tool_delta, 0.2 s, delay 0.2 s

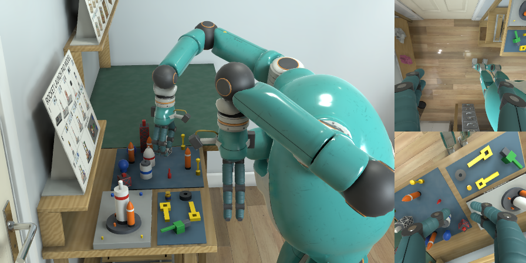R -100 772 1449, -1 100 -2, -36 -2 -93, 37, tips 0 -27 145, 12 27 146, -12 26 146. L 67 573 887, 0 100 0, -1 0 100, 126, tips 0 75 145, 12 -74 147, -12 -74 147. Base. Camera 941, 0 44 90, 100 0 0

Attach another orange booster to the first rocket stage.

R504379526502501499501t500500500i500500500m500500500 L500500500500500500500 B500500500
